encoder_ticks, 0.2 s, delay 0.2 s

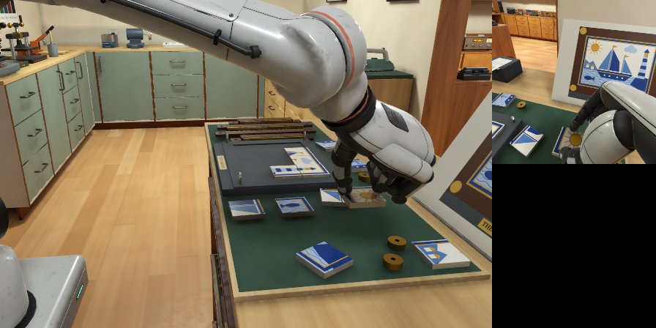R joints 18 11 97 33 57 -46, 684 -14 94, 2 50 -86, 100 -3 1, 19, tips 21 38 177, 21 92 178, 9 64 89, -14 61 80, -31 59 72. Torso joints 330. Base. Camera 421 -562 346, 12 93 -36, 99 -13 1
2253,2173,3154,2420,2693,1519,19,21,38,177,21,92,178,9,64,89,-14,61,80,-31,59,72,330,0,0,2048

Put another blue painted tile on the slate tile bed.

2161,2089,3242,2376,2521,1781,4,23,58,172,24,72,172,9,64,89,-14,61,79,-30,59,72,330,0,0,2048
